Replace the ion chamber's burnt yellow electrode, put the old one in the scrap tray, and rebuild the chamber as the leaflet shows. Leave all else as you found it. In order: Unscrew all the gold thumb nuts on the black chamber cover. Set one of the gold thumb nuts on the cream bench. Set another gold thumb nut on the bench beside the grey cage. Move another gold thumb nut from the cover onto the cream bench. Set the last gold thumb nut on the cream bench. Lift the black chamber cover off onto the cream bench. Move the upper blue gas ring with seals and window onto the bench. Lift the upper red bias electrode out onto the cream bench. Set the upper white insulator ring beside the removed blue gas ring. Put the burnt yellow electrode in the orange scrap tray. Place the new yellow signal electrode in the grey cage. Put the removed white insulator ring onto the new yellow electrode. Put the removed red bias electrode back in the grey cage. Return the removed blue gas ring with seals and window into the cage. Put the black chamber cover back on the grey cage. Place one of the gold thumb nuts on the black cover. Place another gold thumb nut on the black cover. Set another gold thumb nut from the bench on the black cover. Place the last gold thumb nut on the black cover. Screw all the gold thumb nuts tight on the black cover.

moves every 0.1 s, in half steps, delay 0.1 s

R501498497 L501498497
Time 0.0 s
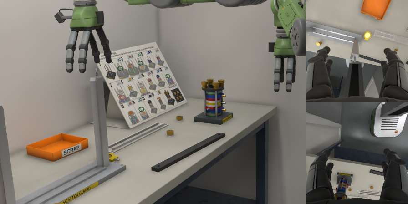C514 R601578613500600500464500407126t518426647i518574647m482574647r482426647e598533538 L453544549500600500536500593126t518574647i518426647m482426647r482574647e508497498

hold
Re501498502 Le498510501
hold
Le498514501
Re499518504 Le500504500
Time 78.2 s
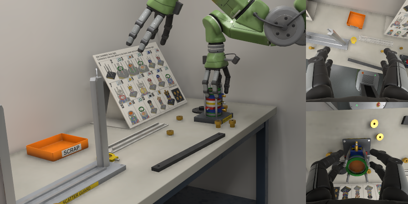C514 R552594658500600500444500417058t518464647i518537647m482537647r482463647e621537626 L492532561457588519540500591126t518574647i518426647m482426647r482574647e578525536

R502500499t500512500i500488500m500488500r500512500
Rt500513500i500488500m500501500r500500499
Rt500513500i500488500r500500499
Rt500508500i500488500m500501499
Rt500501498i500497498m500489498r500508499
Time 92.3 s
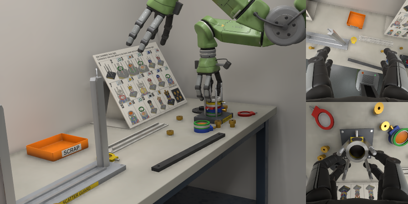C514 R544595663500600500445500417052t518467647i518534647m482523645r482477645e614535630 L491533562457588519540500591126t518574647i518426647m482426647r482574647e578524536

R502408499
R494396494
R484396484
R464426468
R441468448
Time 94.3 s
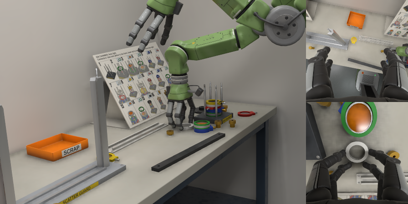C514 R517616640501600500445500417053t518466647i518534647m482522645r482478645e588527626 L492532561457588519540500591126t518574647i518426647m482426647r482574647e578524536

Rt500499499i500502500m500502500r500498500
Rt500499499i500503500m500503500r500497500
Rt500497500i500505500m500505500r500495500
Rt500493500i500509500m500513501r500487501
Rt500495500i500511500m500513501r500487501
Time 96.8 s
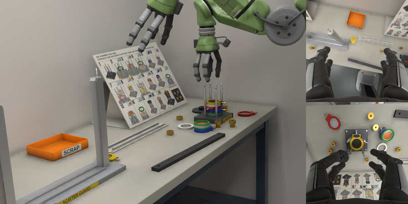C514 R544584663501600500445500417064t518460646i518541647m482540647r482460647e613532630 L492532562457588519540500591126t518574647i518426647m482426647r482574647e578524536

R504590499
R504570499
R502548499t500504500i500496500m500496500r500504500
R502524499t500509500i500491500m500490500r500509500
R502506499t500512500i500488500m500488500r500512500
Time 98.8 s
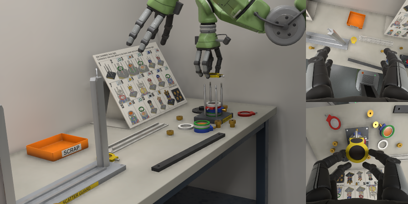C514 R544572667498600501437500423052t518467647i518534646m482522645r482477645e612528632 L492532561457588519540500591126t518574647i518426647m482426647r482574647e578524536

R498478577501524502500
R498506566501520502500
R500520540501514502500
R502518518501508502500
hold
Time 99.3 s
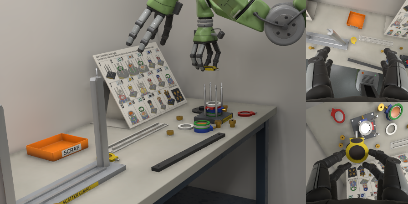C514 R544572682497600501425499434052t518467647i518534646m482522645r482477645e608526639 L492533562457588519540500591126t518574647i518426647m482426647r482574647e578524536

R503498497
hold
hold
B503503504
B509509514
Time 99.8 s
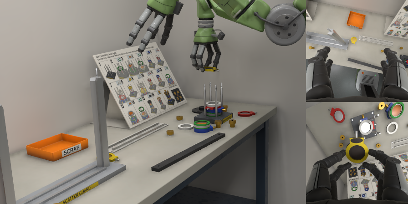C514 R543572681497600501425498434052t518467647i518534646m482522645r482477645e608527639 L492532561457588519540500592126t518574647i518426647m482426647r482574647e578524535

B517518527
B524527539
B531535549
B536540557
R494500496 B539545564
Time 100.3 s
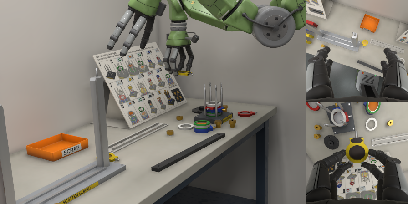C514 R505572660497600501437498423052t518467647i518534646m482522645r482477645e576527628 L473532533454588512525500597126t518574647i518426647m482426647r482574647e562524521

R502498499502500499500 B541548568
B542549569
B541548568
B539546565
B537542560
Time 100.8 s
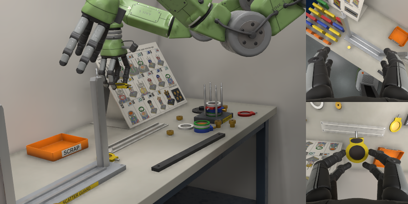C514 R452572612497600501458499409052t518467647i518534646m482522645r482477645e529527600 L454533481453588500500500600126t518574647i518426647m482426647r482574647e544524493

R504498499 B532536552
B526529542
B519521530
B512512518
hold
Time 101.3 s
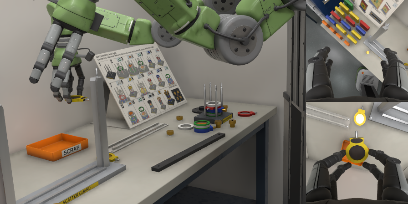C514 R428573579497600501472500404052t518467647i518534646m482522645r482477645e507527579 L448533450453588494486499599126t518574647i518426647m482426647r482574647e536524476

hold
R504498507498500501500
hold
hold
hold
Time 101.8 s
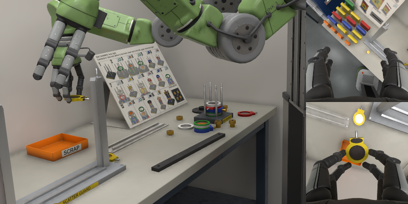C514 R429572581497600500472499404052t518467647i518534646m482522645r482477645e506527579 L449532452453588493485500599126t518574647i518426647m482426647r482574647e536524476

hold
hold
hold
hold
R490506514500506500500
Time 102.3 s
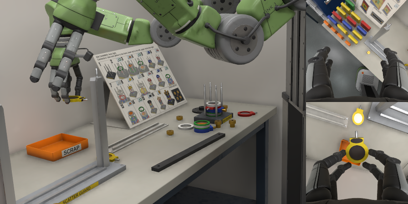C514 R429572581497600500472499404052t518467647i518534646m482522645r482477645e506527579 L449532451453588493485500599126t518574647i518426647m482426647r482574647e536524476

R471522526499514503500
R454544538499522503500
R446562547499528503500
R445568550499530504500
R448570548500528506500
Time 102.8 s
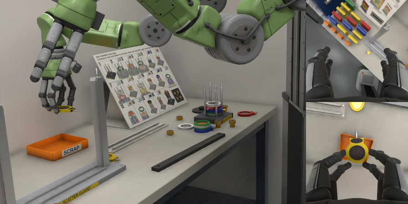C514 R417586591496600500453498412051t518467647i518534646m482522645r482477645e496526584 L448533451453588493485500599126t518574647i518426647m482426647r482574647e536524476

R463560535500524506500
R480544521500518506500
R492522509
R499506503501504504500
hold
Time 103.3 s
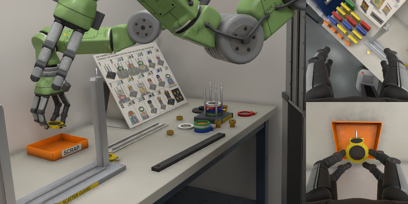C514 R410596597493600501441496419051t518467647i518534646m482522645r482477645e491524586 L449532451453588493485500599126t518574647i518426647m482426647r482574647e536524476

hold
hold
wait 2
R502500499
hold
R502498499
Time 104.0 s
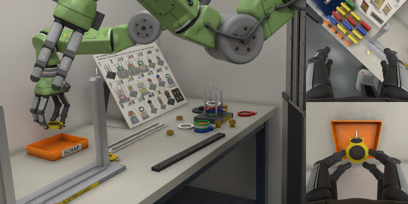C514 R410596596493600501441496419051t518467647i518534646m482522645r482477645e491524586 L449532451453588493485500599126t518574647i518426647m482426647r482574647e536524476

hold
hold
R503516501
R503538501
R504552501
R504556501
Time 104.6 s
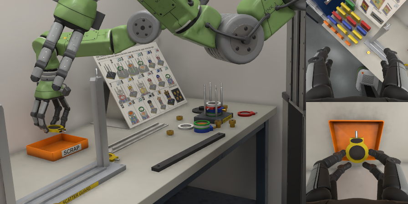C514 R410602597493600501441496419051t518467647i518534646m482522645r482477645e490524586 L449532451453588493485500599126t518574647i518426647m482426647r482574647e536524476

R504552501
R502542499500498500500
R502526499
R504510499t500506499i500492499
R504502501t500502500i500497500
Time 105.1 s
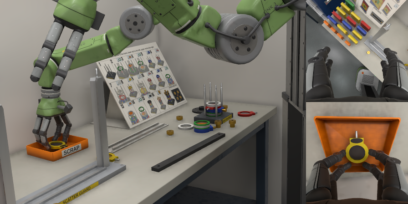C514 R410614597494600501442497419051t518467647i518534646m482522645r482477645e485521587 L449532451453588493485500599126t518574647i518426647m482426647r482574647e536524476

Rt500499500i500501500m500501500r500499500
Rt500499500i500501500m500502500r500498500
Rt500498500i500502500m500503500r500497500
R502496499t500498500i500502500m500503500r500497500
R502492499t500494500i500505500m500508501r500492501
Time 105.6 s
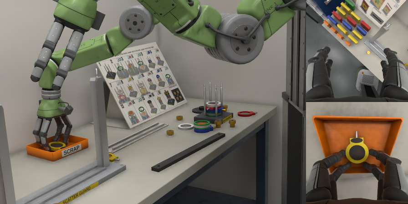C514 R410614597493600501442497419056t518465647i518536647m482524645r482475645e485521587 L449532451453588493485500599126t518574647i518426647m482426647r482574647e536524476

R504484499t500495500i500505500m500513501r500488501
R504474499t500498500i500503500m500513501r500489501
R504470501i500499500r500492501
R504470501
R506472498500496500500
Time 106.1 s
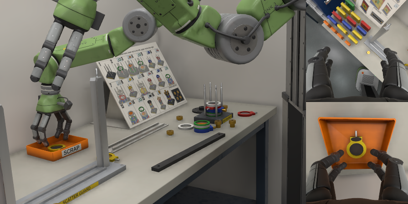C514 R410608597493600501442496419063t518461647i518540647m482537646r482462647e489524586 L449532451453588493485500599126t518574647i518426647m482426647r482574647e536524476

R507472496500490500500t500503500i500498500m500497500r500503500
R517474488499482498500t500509500i500492500m500491500r500509500
R527478479501474496500t500512500i500488500m500488500r500512500
R534482474501468496500t500513500i500488500m500488500r500512500
R537486471501466496500t500513500i500488500m500488500r500513500
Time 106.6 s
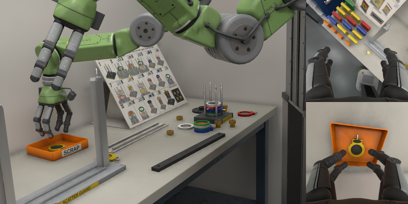C514 R414602593495600500456497410045t518471647i518531647m482530646r482470647e495528584 L449532451453588493485500599126t518574647i518426647m482426647r482574647e536524476

R539492470501466496500t500512500i500487500m500488500r500513500
R538496469501466496500t500506500i500489500m500494501r500506500
R538498469501466496500t500505500i500494500m500495500r500506500
R539500470501466496500t500503499i500497499m500497499r500504499
R544502467501468496500t500507498i500493497m500492497r500509497
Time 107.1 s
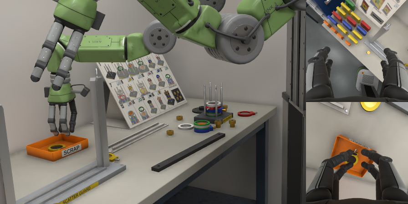C514 R424600585498600499487499401017t518484647i518517647m482518647r482483647e504533581 L449532451453588493485500599126t518574647i518426647m482426647r482574647e536524476

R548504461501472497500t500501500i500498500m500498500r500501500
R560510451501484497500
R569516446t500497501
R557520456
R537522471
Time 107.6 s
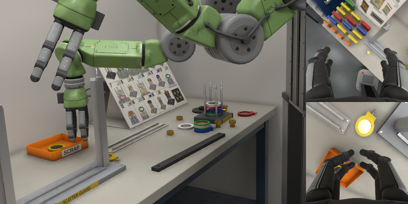C514 R440603573500600500503500400013t518486647i518515647m482515647r482485647e518539576 L449532451453588493485500599126t518574647i518426647m482426647r482574647e536524476

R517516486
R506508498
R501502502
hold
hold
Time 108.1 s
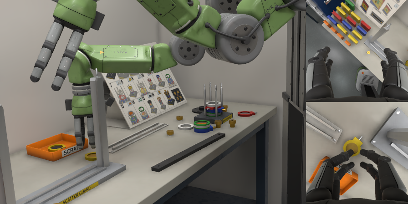C514 R443606570500600500503500400014t518485647i518515647m482515647r482485647e519540576 L449533451453588493485500599126t518574647i518426647m482426647r482574647e536524476

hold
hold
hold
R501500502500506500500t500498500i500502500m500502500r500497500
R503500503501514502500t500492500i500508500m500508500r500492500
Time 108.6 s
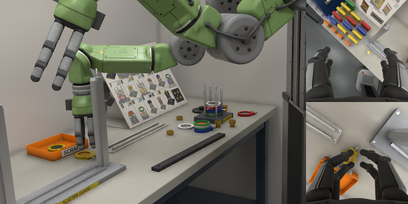C514 R443606570500600500502500400014t518485647i518515647m482515647r482485647e519540576 L449532451453588493485500599126t518574647i518426647m482426647r482574647e536524476

R504500505499522503500t500487500i500513500m500513500r500487500
R506500504499528503500t500483500i500517500m500517500r500483500
R504498505501532504500t500484500i500517500m500517500r500483500
R504498505501534504500
R504500505501534504500
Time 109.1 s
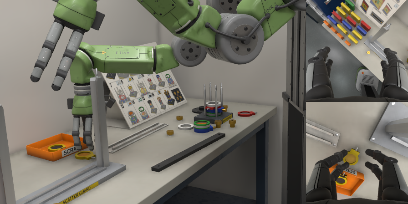C514 R443606571498600501478500402053t518465647i518533647m482534647r482466647e522541576 L449532451453588493485500599126t518574647i518426647m482426647r482574647e536524476

R504500505501534504500
R506500504501534502500
R504500507501534502500
R504500507501532504500
R504500505501530504500
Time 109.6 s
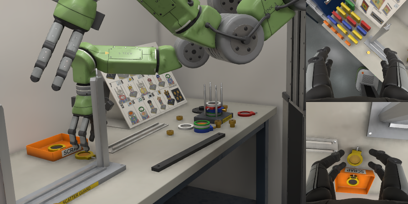C514 R444607573496600503448500415060t518462647i518538647m482538647r482462647e524542576 L449532451453588493485500599126t518574647i518426647m482426647r482574647e536524476

R503498503501524502500
R503498501501518502500
R503498501
hold
R503498501500500500500
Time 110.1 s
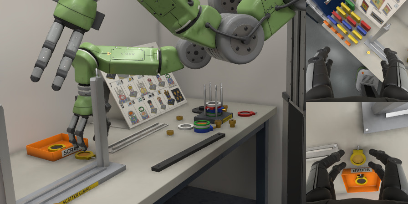C514 R444607573495600504434500425060t518462647i518538647m482538647r482462647e525543576 L449532451453588493485500599126t518574647i518426647m482426647r482574647e536524476

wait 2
Rt500494501i500506501m500506501r500494501
R500500500t500483503i500517503m500517503r500483503
Rt500475502i500529501m500529501r500472501
Rt500472499i500530499m500530499r500470499
Ri500521497m500521497r500479497
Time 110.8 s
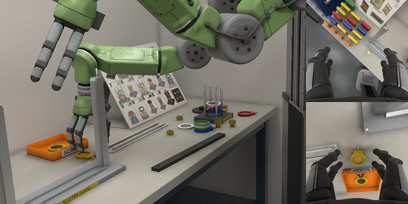C514 R444607573495600504434500425101t518442650i518559650m482559649r482442649e524543576 L449532451453588493485500599126t518574647i518426647m482426647r482574647e536524476

Rt500489498
Rt500496499
Rt500498499
Rt500505499i500498500m500497500r500502500
R495502504t500511499i500492500m500492500r500508500
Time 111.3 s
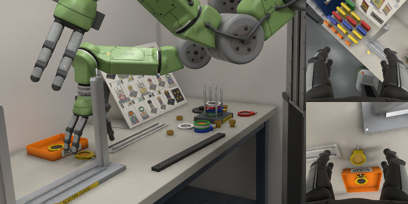C514 R444607573495600504434500425126t518427647i518574647m482574647r482426647e524543576 L449532451453588493485500599126t518574647i518426647m482426647r482574647e536524476

R489508506500502500500t500512500i500489500m500488500r500512500
R489512506t500510500i500489500m500489500r500511500
R493514504t500507500i500490500m500489500r500510500
R497510503t500505500i500490500m500489500r500511500
R501508502t500504500i500490500m500489500r500511500
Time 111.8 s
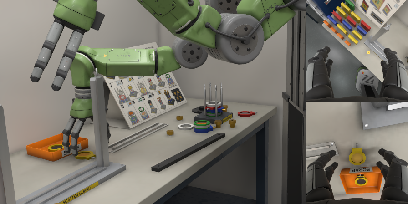C514 R441610574495600504434500425100t518442647i518559647m482558647r482442647e521542577 L449533451453588493485500599126t518574647i518426647m482426647r482574647e536524476

Rt500505500i500490500m500489500r500510500
Rt500506500i500489499m500489496r500511497
Rt500508500i500489495m500489492r500511493
Rt500508500i500489490m500488486r500512488
Rt500508497i500491489m500495493r500505493
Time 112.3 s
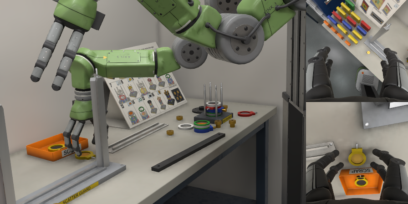C514 R441610575495600504434500425074t518451647i518542644m482539642r482460643e521542577 L449532451453588493485500599126t518574647i518426647m482426647r482574647e536524476

Rt500508493i500496493m500496493r500504493
Rt500508490i500497494r500502495
Rt500505493
R502500499t500504494r500501498
R502514499t500503495
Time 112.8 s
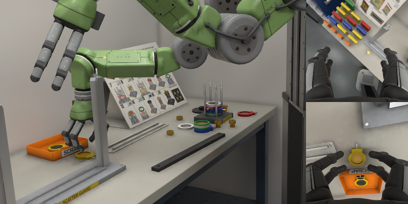C514 R441610575495600504434500425054t518463637i518533633m482533632r482466632e521542577 L449532451453588493485500599126t518574647i518426647m482426647r482574647e536524476

R502530499t500503500i500497500m500497500r500503500
R502536499t500503502i500494499m500494499r500507499
R503536501502500499500t500501499i500501500m500501500r500499500
R503522501i500502500m500502500r500498500
hold
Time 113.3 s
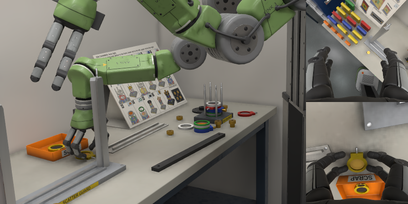C514 R441618574495600505434501425048t518467635i518531632m482530631r482470631e520543576 L449532451453588493485500599126t518574647i518426647m482426647r482574647e536524476

R504506501t500504496i500496498m500494499r500507499
Rt500510497i500490498m500488499r500510499
Rt500511498i500489498r500513499
Rt500507499i500489499m500495500r500505500
Rt500503500i500495500m500496501r500504501
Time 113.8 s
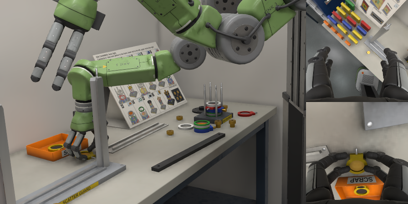C514 R441619574495600505434501425031t518477630i518524631m482520630r482479630e520543576 L449533451453588493485500599126t518574647i518426647m482426647r482574647e536524476

Ri500496500m500498501r500502501
Rt500497500i500500501m500501501r500500501
Rt500499499i500496498m500499499r500502499
Rt500500499i500495497m500497498r500504498
Rt500502499
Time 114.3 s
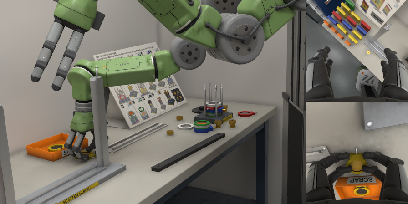C514 R441619574495600505434501425027t518476630i518519630m482518629r482481630e520543576 L449532451453588493485500599126t518574647i518426647m482426647r482574647e536524476

Rt500504499i500494498m500495499r500505499
hold
Ri500494499m500497500
hold
R503502501
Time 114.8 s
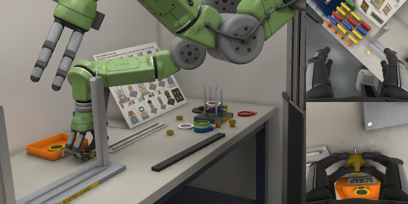C514 R441619574495600505434501425025t518477630i518518630m482513628r482487628e520543576 L449532451453588493485500599126t518574647i518426647m482426647r482574647e536524476

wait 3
R503498501
R503494501t500503499i500495499
R503490501t500501499i500498499
R502486499t500500499i500500499
R502484499t500499499i500502499m500501500r500499500
R502484499t500498500i500503500m500502500r500498500
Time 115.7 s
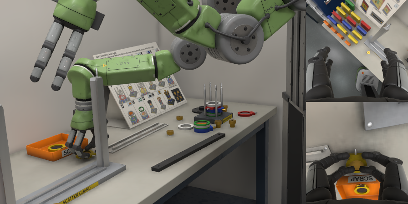C514 R441617574495600505434501425025t518477630i518518630m482513628r482487628e521543576 L449532451453588493485500599126t518574647i518426647m482426647r482574647e536524476

R503484501500498500500t500496501i500505501m500507501r500493501
R503484503500496500500t500492501i500509501m500514502r500486502
Rt500489505i500513503m500518505r500482505
R503496501t500493503i500511503m500515504
Rr500491503
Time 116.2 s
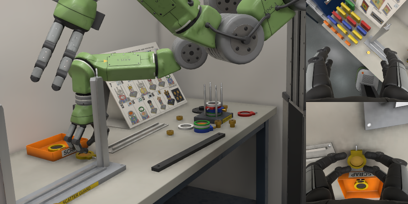C514 R442614575495600505435501424046t518467633i518529632m482528632r482472632e521543576 L449532451453588493485500599126t518574647i518426647m482426647r482574647e536524476

hold
hold
R502508499i500501500
R503518501
R503522501499500503500
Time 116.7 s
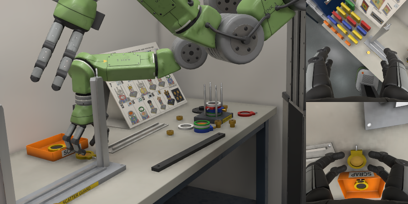C514 R442615575495600505435501424052t518466633i518533633m482533633r482466633e521543576 L449532451453588493485500599126t518574647i518426647m482426647r482574647e536524476

R501520502
R503514501
R502504499
R502500499
Rt500504497i500497497m500497498
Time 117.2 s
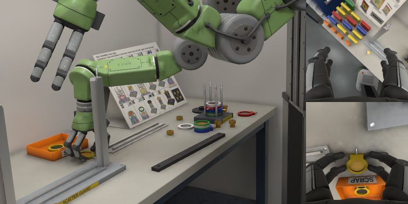C514 R442619575494600505435500424052t518466633i518534633m482534633r482466633e521543577 L449532451453588493485500599126t518574647i518426647m482426647r482574647e536524476

Rt500509497i500492497m500492498
Rt500512498i500488498m500488498
Ri500489499m500501500
R503502501t500508500i500495500
Rt500501500i500495500
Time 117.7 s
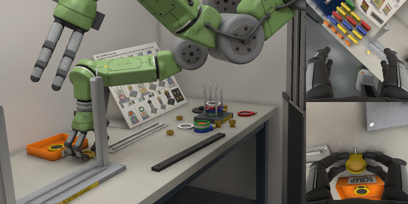C514 R442619575494600505435500424028t518478631i518522631m482531632r482465633e521543577 L449532451453588493485500599126t518574647i518426647m482426647r482574647e536524476

Rt500499499i500499499m500493498r500504500
Rt500500499i500495498m500488496r500507499
Ri500496498m500490497
Rt500502499
Ri500498499
hold
